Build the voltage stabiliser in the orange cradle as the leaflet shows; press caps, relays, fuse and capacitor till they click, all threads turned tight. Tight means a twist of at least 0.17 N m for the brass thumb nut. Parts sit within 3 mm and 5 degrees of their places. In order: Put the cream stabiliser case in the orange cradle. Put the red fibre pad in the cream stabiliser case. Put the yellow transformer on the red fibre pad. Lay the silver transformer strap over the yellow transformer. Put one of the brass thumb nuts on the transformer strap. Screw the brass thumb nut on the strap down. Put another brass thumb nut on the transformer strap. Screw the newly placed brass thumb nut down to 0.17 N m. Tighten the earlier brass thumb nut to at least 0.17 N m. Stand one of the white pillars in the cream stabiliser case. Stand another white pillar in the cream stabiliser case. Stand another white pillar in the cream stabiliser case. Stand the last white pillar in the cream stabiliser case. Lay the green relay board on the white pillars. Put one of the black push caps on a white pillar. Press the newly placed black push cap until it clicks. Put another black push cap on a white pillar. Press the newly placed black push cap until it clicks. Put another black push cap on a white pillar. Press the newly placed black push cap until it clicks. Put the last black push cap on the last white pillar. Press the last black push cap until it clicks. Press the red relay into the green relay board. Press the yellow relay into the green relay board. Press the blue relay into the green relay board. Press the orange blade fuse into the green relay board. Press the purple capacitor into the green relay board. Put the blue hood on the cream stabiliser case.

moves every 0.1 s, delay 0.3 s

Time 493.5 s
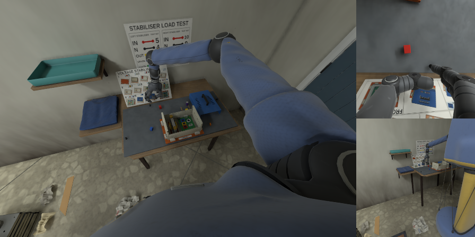C553 R451684439489599495405488471018t500521639i515547678m485576678e548559390 E483553

Rt500500502
Rt500500502
Rt500500501
Rt500500497
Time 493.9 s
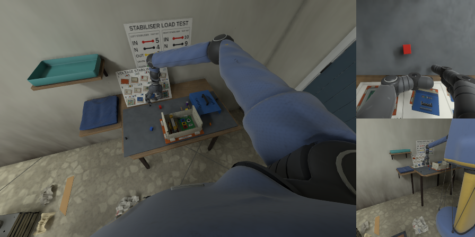C553 R451688439489599496405488471017t500522640i515547678m485576678e547561390 E483553

Rt500500497i500516500m500492500
Ri500517500
Ri500515500m500492500
Ri500508500
Rt500500501
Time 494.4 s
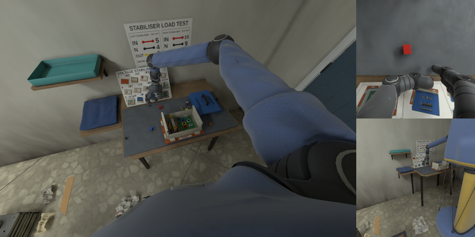C553 R451688439489599496405488471018t500522639i515550678m485575678e547561390 E483553

hold
Rt500500502
Rt500500502
Rt500500502
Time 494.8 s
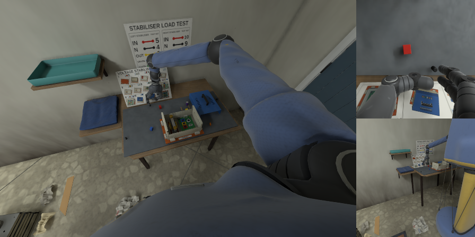C553 R451688439489599496405488472022t500522640i515566678m485567678e547561390 E483553

Rt500500501
Rt500500497
Rt500500497
hold
R501500499
R504504499
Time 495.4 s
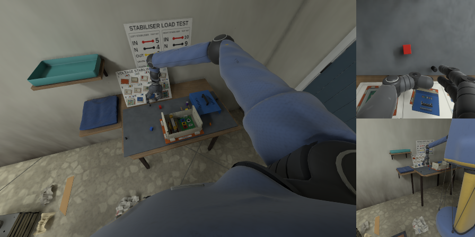C553 R451688439489599496405488472022t500522640i515566678m485567678e547561390 E483553

R505507498t500500501
R504508498
R502507499t500500502
R501507499t500500502
R500506499t500500502
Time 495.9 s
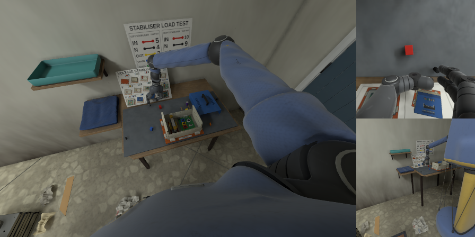C553 R453690439489599496405488472022t500522639i515566678m485567678e548562390 E483553

R499506499501500501500t500500501
R499506499t500500497m500499500
R500508499t500500497i500501499m500498500
R499508499m500497501
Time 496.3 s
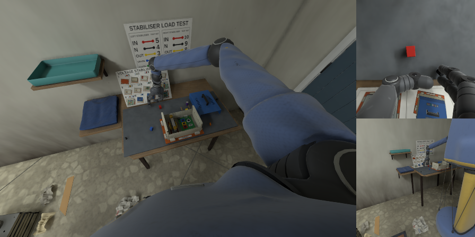C553 R453693439489599496405488472023t500521641i515566678m485567678e548565390 E483553

R499507498i500501500
R499505498i500500501m500496502
Ri500500502
hold
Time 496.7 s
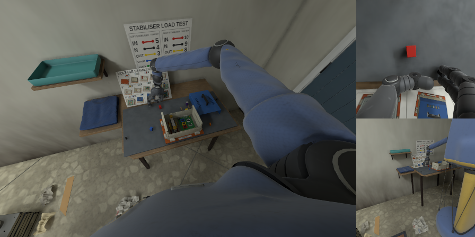C553 R453695439486599496405486471023t500522639i515567677m485567678e549566390 E483553

R499500498
R499496498
R499494498
hold
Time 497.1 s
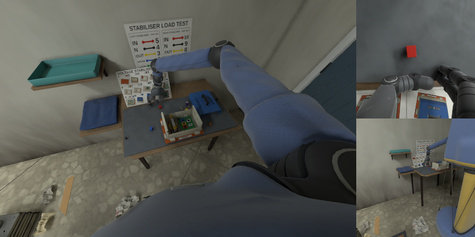C553 R453695439486599496405485471022t500522639i515567678m485566679e550567390 E483553

hold
hold
hold
hold
